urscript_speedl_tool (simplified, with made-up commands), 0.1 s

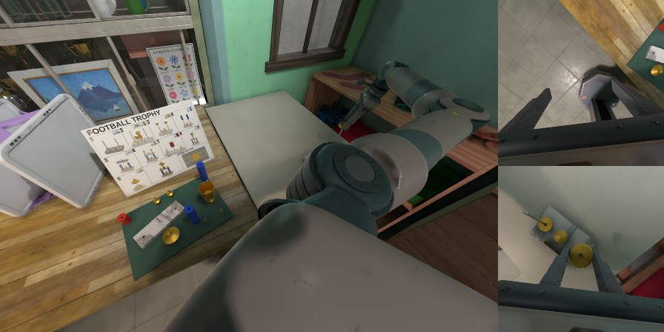R 488 504 704, -24 97 9, 37 0 93, 49. L -503 318 -172, 0 100 0, 23 0 97, 128. Base. Head -55 50. Camera 713, 0 76 65, 100 0 0

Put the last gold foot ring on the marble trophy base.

right: speedl(in_tool([-0.008, -0.006, 0.030, 0.00, 0.00, 0.00]), a=5)
right: rq_move(178)
left: speedl(in_tool([0.000, 0.000, 0.000, 0.00, 0.00, 0.00]), a=5)
left: rq_move(0)
set_base([0.000, 0.000, 0.00])
set_head([0.00, 0.00])
